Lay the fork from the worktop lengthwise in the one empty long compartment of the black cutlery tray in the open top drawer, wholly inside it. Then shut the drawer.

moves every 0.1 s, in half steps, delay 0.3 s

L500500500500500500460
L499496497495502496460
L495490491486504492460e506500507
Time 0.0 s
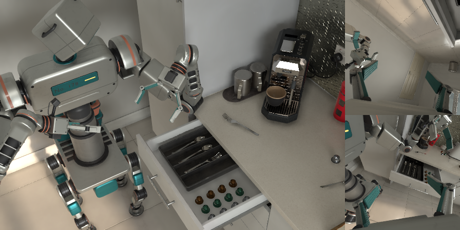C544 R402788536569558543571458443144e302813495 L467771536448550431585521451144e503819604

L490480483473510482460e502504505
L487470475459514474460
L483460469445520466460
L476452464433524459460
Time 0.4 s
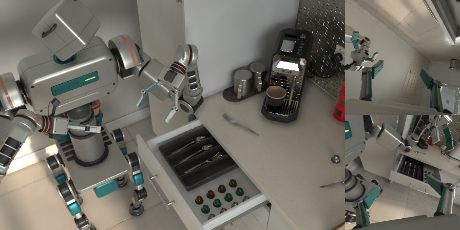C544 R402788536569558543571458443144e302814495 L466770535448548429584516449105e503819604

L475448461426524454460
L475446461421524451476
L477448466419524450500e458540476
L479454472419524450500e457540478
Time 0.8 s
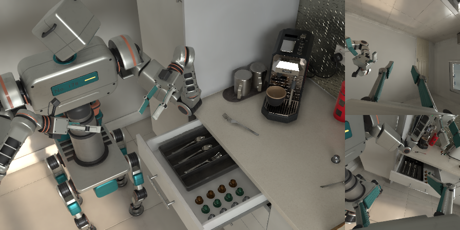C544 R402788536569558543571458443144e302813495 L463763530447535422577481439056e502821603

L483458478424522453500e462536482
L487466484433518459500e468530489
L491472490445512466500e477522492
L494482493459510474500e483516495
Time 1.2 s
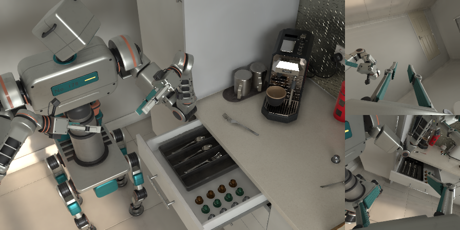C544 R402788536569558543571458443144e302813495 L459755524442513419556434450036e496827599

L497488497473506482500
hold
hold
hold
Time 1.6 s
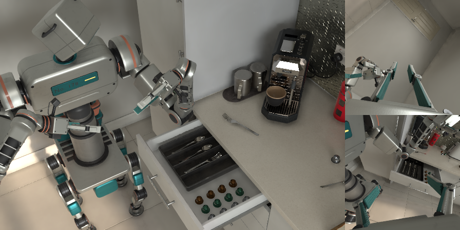C544 R402788536569558543571458443144e302813495 L457750522437500422538412470036e491831597

hold
R500498500 L500498500
R499488502e486476498 L498488504e512488514
R498474504498500499500e471448501 L496472505498500499500e522468531
R498456504e461422505 L498454506e527446544
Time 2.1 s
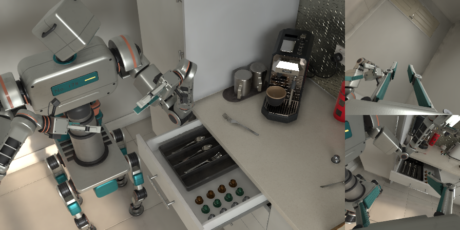C544 R402788536569558543571458443144e302813495 L457750522437498423535410473036e491831597

R498442504e462410508 L498442506e527430548
R498432499e466404507 L499434502e527420544
R499438497e472412510 L501440498e521426537
R501444498e476424510 L501446498e515432532
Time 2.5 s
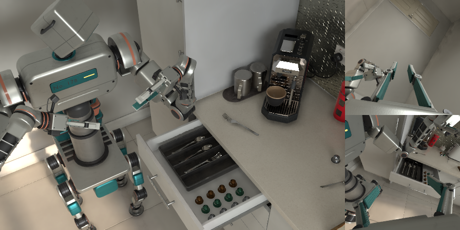C544 R402783537569558543571458443144e299806495 L457744523437498423535410474036e494827601

R501448498e481428509 L501448498e512436529
R501450498e483432508 L503450497e512436529
R499494506e504500500 L501500503
hold
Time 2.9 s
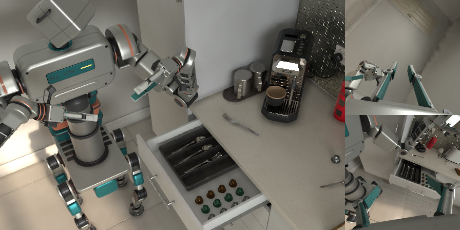C544 R402773536569558543570458443144e294791496 L456734523436497423535410474036e498814607

hold
hold
hold
L502500505490506502500
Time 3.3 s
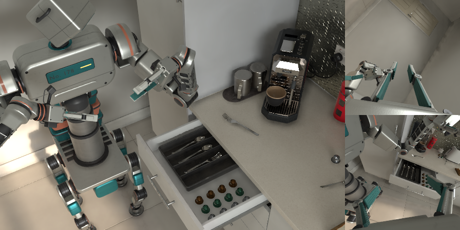C544 R402773536569558543570458443144e293790497 L456734523436498423535410474036e497813607

L502500510479512504500
L505504513464520509500
L507508514451526512500
L513512525434532518500
L521514537422534521500e397582472
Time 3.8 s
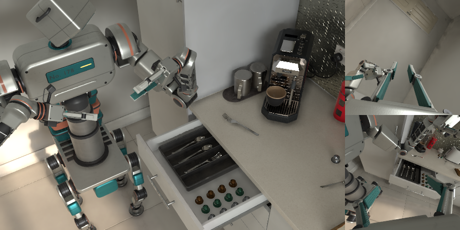C544 R402773537569558543570458443144e293790497 L457734524435494425535409477036e496815607

L529520549416536525500e394566464
L534524558412536528500
L539526571411536532500
L548528581410536533500
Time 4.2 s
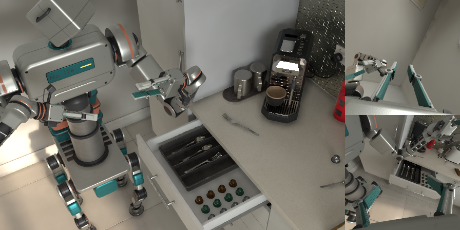C544 R402773537569558543570458443144e293790497 L458736527425465444541409501036e483828605

L559530590413538537500
L567530598416540540500e458478450
L577530604420542546500
L585530608422544550500
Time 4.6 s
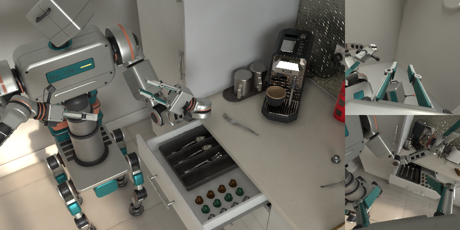C544 R402773537569558543570458443144e293790496 L465740538426434486560427533036e469834599

L591532608428548552500
L596536606430552553500
L601542599432554552500e449478461
L604550592432556547500e464482472
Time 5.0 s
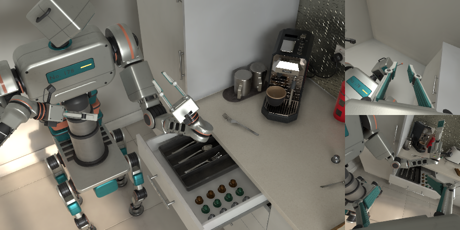C544 R402773536569558543570458443144e293790496 L477745555448422534583464543036e462831591

L607562580432556543500e477486482
L606570569432556538500e479484482
L594572551436550534500
L580566536443544526500
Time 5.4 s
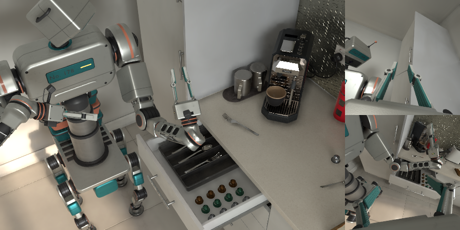C544 R401773536569558543570458443144e293790496 L494752571488432573597506522036e454827585

L562556522455534520500
L547542513466524514500
L527524507479514508500
hold
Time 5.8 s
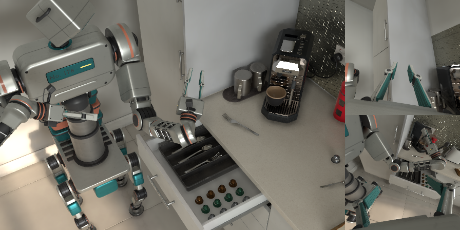C544 R401773536569558543570458443144e293790497 L511764581523463590595529488036e451825583

hold
hold
hold
R500494500e496490500 L500494500
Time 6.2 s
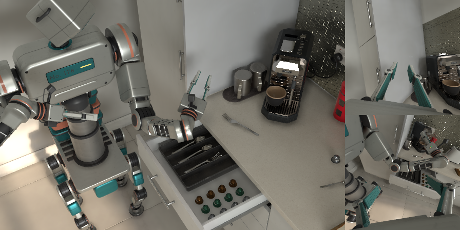C544 R402773536569558543570458443144e293790497 L517769583534479591591532473036e450824582

R499480502e487466501 L499480502e499480502
R499462502498500499500e480440502 L499462502e499460502
R499446502e479422504 L498446504e499444502
R500434500e481414505 L499436502e510438507
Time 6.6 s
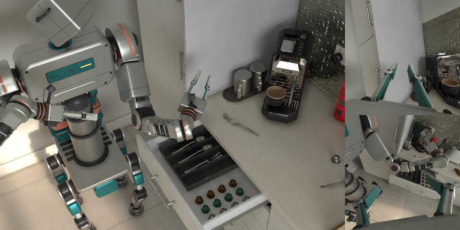C544 R402772536569558543571458443144e293790497 L517769583535479591591532473036e450824582

R501438498e485420505 L501438498e517440511
R501442498502500501500e488428503 L501442498e516442509
R501448498e488434503 L501448498e508446506
R501452498e490438502 L501452498e503448503
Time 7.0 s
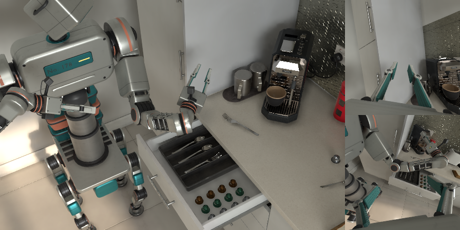C544 R401763537570558542570457443144e290778497 L517759583535479591591532473036e450816582

R499460497e488444502 L501460498e498452504
R500474500e488458502 L502474501e497466503
Le497482503
L500498500
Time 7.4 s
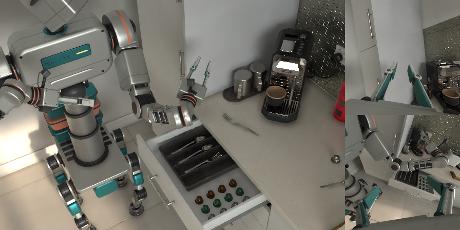C544 R402754536569558543571458443144e288766498 L517750583535479591591532473036e452806583

hold
hold
hold
L509506499498504510500
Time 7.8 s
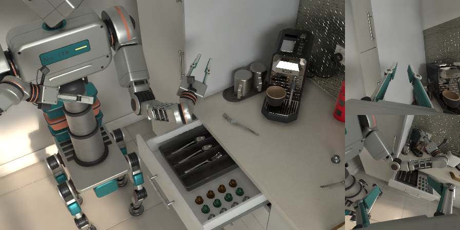C544 R402752537569558543571458443144e287761498 L517748583535479591591532473036e452802584

L520518498498510521500
L535532495495518537500
L548544494492526551500
L561560493485534565500e488506502
L572574494481542576500e502506505
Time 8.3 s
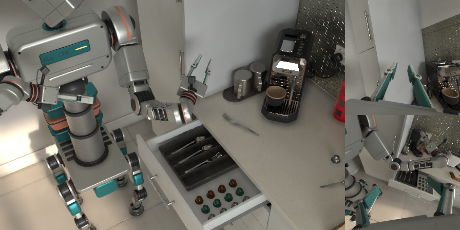C544 R402752536569558543570458443144e287761498 L518749583537482591589536471036e452802584

L578588494475548580500e505504504
L581598493470552581500e510500502
L579608492464554576500e524502510
L577614493459556572500e531504513
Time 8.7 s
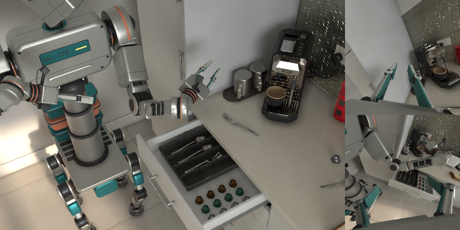C544 R401752536569558543570458443144e287761498 L528759582555504583565561454036e450803584

L573620496453554565500e535508519
L569626497448552556500e529510519
L561628495445548548500
L554632497442542539500
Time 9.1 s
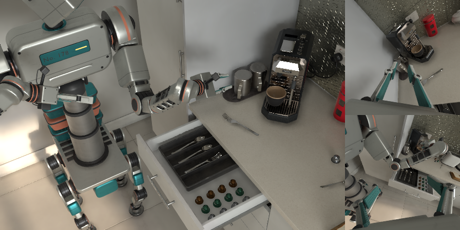C544 R401752536569558543570458443144e287761498 L541776581566545560516569430036e453803585

L548632501440536529500
L542632503440530523500
L533620505445522516500
L524604504452516510500
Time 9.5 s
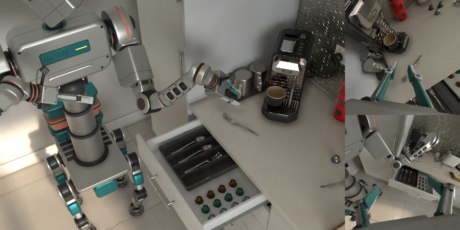C544 R401752536569558543570458443144e287761498 L552798580559578523476544414036e459806589

L516580504463510506500
L511558505472506504500
L507536503484504502500
hold
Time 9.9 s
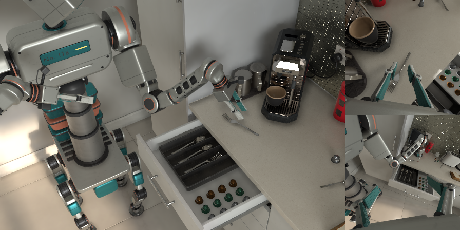C544 R402752537569558543570458443144e287761498 L559819580550586489459512410036e463816602

hold
hold
hold
L501512503e500508511
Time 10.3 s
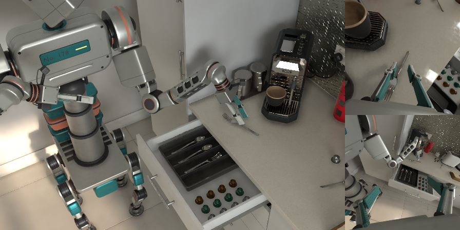C544 R402752537569558543570458443144e287761498 L560826580548585477456500410036e462820606

L501524503e500516522
L503538503e500524537
L503542503e500526546
L501538503e501524544
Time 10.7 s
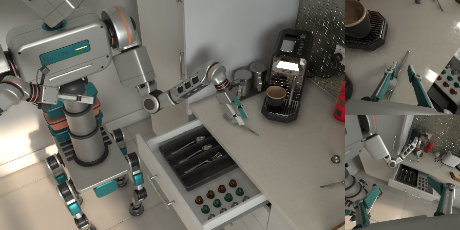C544 R402752537569558543570458443144e287761498 L560827580548585477456500410036e461821607

L501530503498502499500e502520536
L499520502e501512522
hold
hold
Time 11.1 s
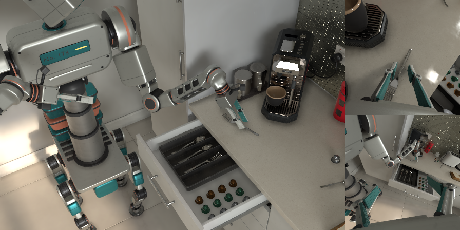C544 R402752537569558543570458443144e287761498 L561834581548585477456501410036e462825613

hold
L500500500500500500464
hold
hold
hold
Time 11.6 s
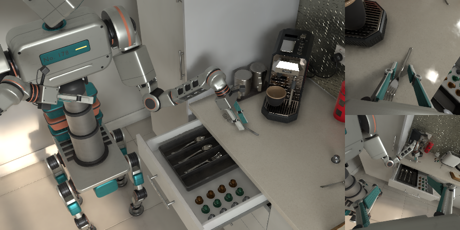C544 R402752537569558543570458443144e287761498 L561836581548585476455500411036e461826616

hold
L500500500
hold
hold
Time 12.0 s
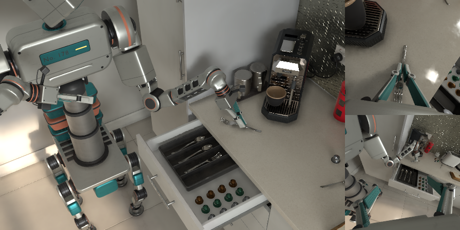C544 R402752537569558543570458443144e287761498 L561836581548585476455500411007e461826616

L497490492500496500500
L491478481500494500500
L483462464500488500500
L475452450500484500500e500480465
L458448435499478502500e497480462
L444450422502474501500e487480458
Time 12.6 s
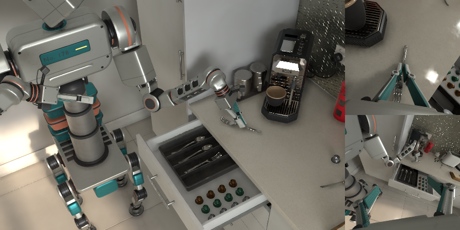C544 R402752537569558543571458443144e287761498 L560834580548585477457500410006e461826615

L427462417502464501500e476484459
L414478416500456500500e465486459
L404492418500454500500e454488459
L400502418500454500500e453486458
